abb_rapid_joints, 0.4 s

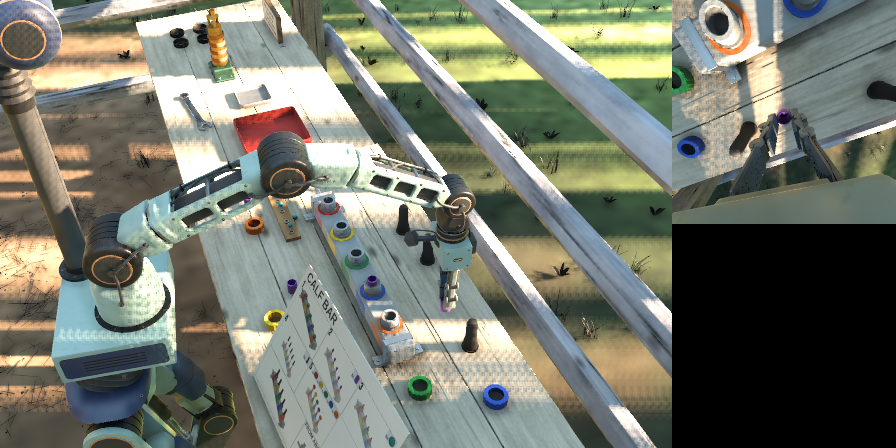R joints 3 61 6 59 -6 61 3, 682 -6 75, 0 0 -100, 0 100 0, 23. Torso joints 395. Base. Camera 291 -1075 1268, 11 75 -65, 98 -19 -5
MoveAbsJ [3.5,60.6,6.1,58.8,-6.1,60.9,2.5], vmax, fine, tool0;
g_MoveTo 22.8;
Set_torso [395.1];
Set_base [0.0,0.0,0.0];

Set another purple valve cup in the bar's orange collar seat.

MoveAbsJ [6.5,45.0,6.4,79.5,-5.4,56.2,1.2], vmax, fine, tool0;
g_MoveTo 20.2;
